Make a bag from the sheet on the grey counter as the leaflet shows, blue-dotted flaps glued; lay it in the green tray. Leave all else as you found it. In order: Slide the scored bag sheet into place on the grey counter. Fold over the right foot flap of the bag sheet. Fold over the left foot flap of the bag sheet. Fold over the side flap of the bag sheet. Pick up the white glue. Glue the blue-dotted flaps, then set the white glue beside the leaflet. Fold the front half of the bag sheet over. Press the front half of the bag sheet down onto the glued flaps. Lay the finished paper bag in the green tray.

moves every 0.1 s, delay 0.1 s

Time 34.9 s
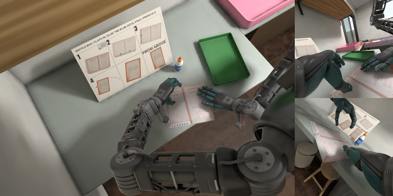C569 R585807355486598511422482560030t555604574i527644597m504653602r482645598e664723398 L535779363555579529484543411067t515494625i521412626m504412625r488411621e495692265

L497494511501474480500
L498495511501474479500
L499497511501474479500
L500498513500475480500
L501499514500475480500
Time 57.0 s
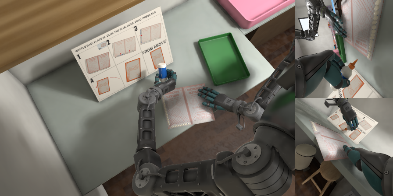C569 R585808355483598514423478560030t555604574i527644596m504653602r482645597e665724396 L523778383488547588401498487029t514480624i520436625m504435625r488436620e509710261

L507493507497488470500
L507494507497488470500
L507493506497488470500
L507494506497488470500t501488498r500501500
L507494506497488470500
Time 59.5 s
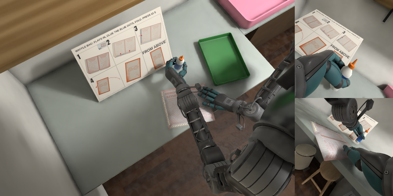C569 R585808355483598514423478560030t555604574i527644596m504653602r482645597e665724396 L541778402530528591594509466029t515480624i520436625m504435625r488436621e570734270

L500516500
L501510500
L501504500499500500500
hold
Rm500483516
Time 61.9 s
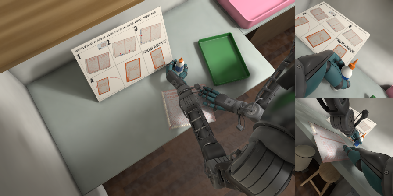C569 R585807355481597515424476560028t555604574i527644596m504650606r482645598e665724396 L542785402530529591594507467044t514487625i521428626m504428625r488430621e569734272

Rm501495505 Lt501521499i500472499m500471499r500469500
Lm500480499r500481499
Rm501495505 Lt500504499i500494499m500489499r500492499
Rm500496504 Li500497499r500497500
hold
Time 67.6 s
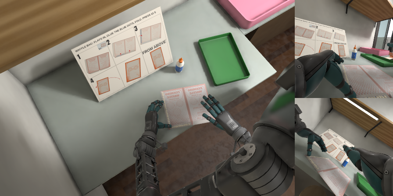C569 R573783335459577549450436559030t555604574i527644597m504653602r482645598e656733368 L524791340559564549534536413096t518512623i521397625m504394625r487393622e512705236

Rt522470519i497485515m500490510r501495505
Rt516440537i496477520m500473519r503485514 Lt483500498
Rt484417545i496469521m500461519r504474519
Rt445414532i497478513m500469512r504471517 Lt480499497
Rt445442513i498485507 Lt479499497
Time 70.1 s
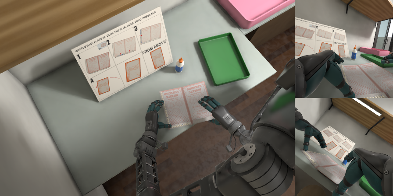C569 R571786343459577548450437559096t515488623i521606624m505607625r487607621e656733373 L524791340559564549535535413096t515511623i521396625m504394625r487393622e512705236

R492474499e498499507
R486474498499500499500
R481474498499500499500
R474477497499499499500 Lt485503496
R471480496499499499500
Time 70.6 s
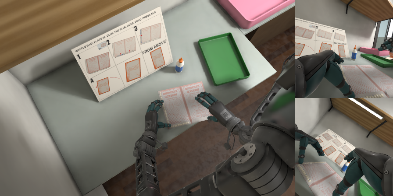C569 R564775342460579546448439560096t515488623i521606624m504607625r487607621e654733374 L524791341558564549534536413096t515510624i521396625m504394625r487393622e512705236

R468486497498499499500
R466492497498499499500 Lt487504497
R466499498 Lt489505497
R468504498499500499500e474500492
R472509498498500498500 Lt487505496
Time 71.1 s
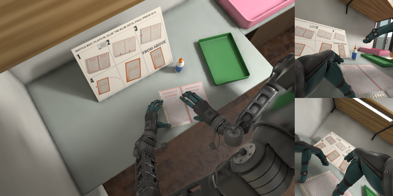C569 R546770340461581544446441560096t515488623i521606624m505607625r487607621e641734369 L523791341558564550534536413096t516510624i521396625m504394625r487393622e512705236

R475512498 Lt487506496
R479515497498499499500
R481516498 Lt487506496
R485517499499499499500
R489517500499499499500 Lt488507496
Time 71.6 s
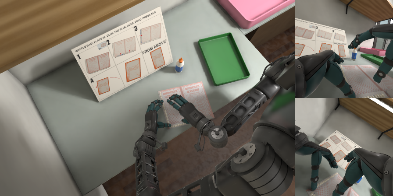C569 R534778339462583542445444561096t515488623i521606624m505607625r487607621e633733365 L523791341558564550534536413096t516511623i521396625m504394625r487393622e512705236

R493514501 Lt489507496
R495511501
R498506499 Lt490508495
R500503499
hold
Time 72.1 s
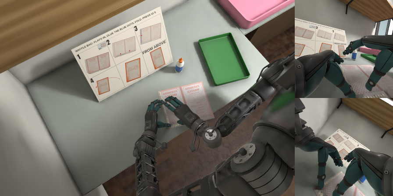C569 R532783339463583541444444561096t515488623i521606624m505607625r487607621e630733363 L523791341558564550534536413096t517511623i521396625m504394625r487393622e512706236

hold
Lt490509495
Lt491510495
Lt491508496
R502501499 Lt491508496
Lt491509495
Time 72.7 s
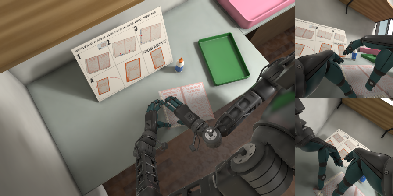C569 R532783340463583541444444561096t515488623i521606624m505607625r487607621e630733363 L523791341558564550534537413096t518513622i521396625m504394625r487393622e512706236

Lt491507496
hold
hold
R518499495504498504500 L502507497t491506496
R536497491509496510500
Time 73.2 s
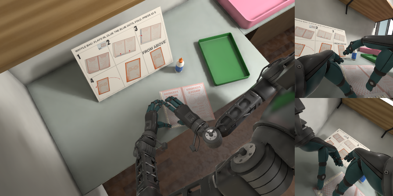C569 R532783339462583541444444561096t515488623i521606624m505607625r487607621e632733364 L523791341558564550534537413096t518515622i521396625m504394625r487393622e512706237

R553497487513495514500e528503511 L503507497
R558496486515495516500e527502510 L503507496t491506496
R561495486516494517500e531502503 Lt492505497
R561498487516494517500e538501493 Lt492504497
R555508489515495516500e536500481 Lt492504498
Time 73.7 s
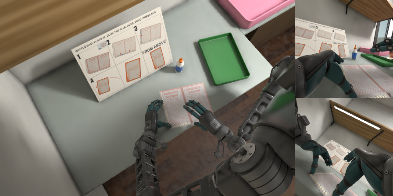C569 R558779334439558554457419540096t515488623i521606624m505607625r487607621e648734366 L523791341558564550534537413096t520514622i521396625m504394625r487393622e512706237

R546519492514495515500e526499472 Lt492506497
R534529497512496512500e509499469 Lt492504497
R524533502509497508500 Lt491503497
R512525509505498505500 Lt491502498
R503513514 Lt491504498
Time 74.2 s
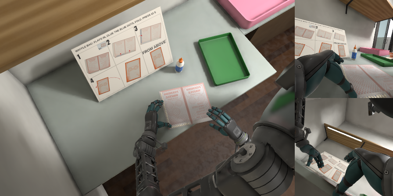C569 R576788333426533558474406521096t515488623i521606624m504607625r487607621e653734355 L523792341558564550534537413096t520513622i521396625m504394625r487393622e512706237

R499505517 Lt491503498
R498502514
R499501508 Lt490503498
Lt490502498
hold
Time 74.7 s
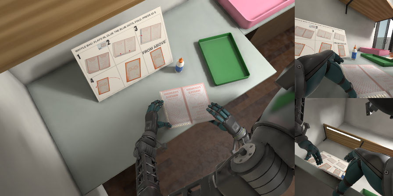C569 R576792340424531558475405519096t515488623i521606624m505607625r487607621e652734357 L524792341558564550534537413096t520512622i521396625m504394625r487393622e512706237

hold
R500494500 Lt490502499
R500488501
R500484501 Lt490503498
R501483500
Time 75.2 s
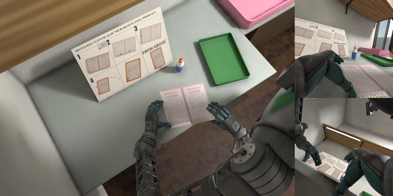C569 R576789340425531558475405519096t515488623i521606624m505607625r487607621e654734360 L524792341558564550534537413096t520512622i521396625m504394625r487393622e512706237

R500480500499501499500
R497477501497501497500
R492473501496501496500
R488472501496501495500 Lt489503498
R481472499495502493500
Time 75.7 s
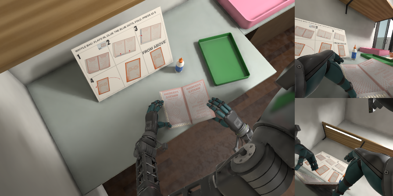C569 R573776340428538557470408524096t515488623i521606624m505607625r487607621e661733369 L524792341558564550534537413096t520512621i521396625m504394625r487393622e512706237

R475474499493502492500
R469478499492503491500
R466484499491503490500
R463490498490503490500
R463495498490503490500
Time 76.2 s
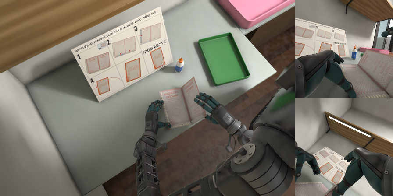C569 R557767340439558554457419539096t515488623i521606624m504607625r487607621e659733367 L524792341558564550534537413096t519512621i521396625m504394625r487393622e512706237

R463502499490503490500
R465507499490502490500 Lt489503498
R468511500491502491500
R472514501492502491500 Lt488503498
R476517501493502493500
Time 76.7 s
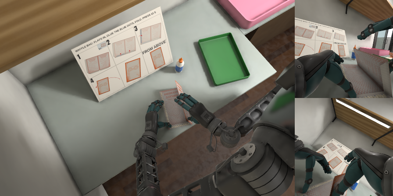C569 R540771339453576546446434553096t515488623i521606624m504607625r487607621e648734359 L524792341558564550534537413096t519512621i521396625m504394625r487393622e512706237

R480518500494502494500
R484519500495501495500 Lt488502498
R488518501496501496500
R492515502497501497500
R495511501
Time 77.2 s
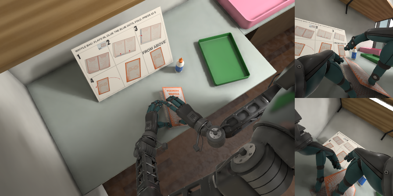C569 R532781339461583540442444559096t515488623i521606624m504607625r487607621e640734354 L524792341558564550534536413096t519512621i521396625m504394625r487393622e512706237

R498506500 Lt488502498
hold
R500500499
Lt487502498
L501504498
L500499497501498501500
L498494497501497501500
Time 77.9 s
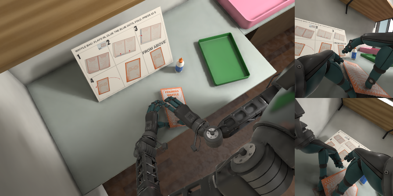C569 R532782339461583540442444559096t515488623i521606624m504607625r487607621e639734354 L524792341558564550534536413096t518512621i521396625m504394625r487393622e513706236

R500500500499500500500 L494491497
R500501500 L490489498502499501500t495501499
R499503500e495499505 L486487498t502500501
R498506499e492499507 L483488499t507499503
R497509500e490499507 L484492511t508498503
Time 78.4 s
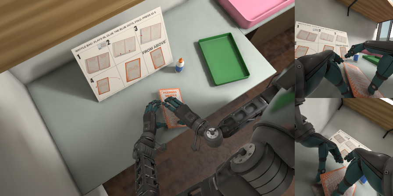C569 R532783339461583539442445560096t515488623i521606624m504607625r487607621e638734355 L519786339556564552537538415096t508514620i521396625m504394625r487393622e511702233

R498510500e491499504 L490497527
R499511500e491499504 L494499541
R500510501e492499505 L492499548
R500508500e493499505 L490499550
R501508501e494499505 L491499549
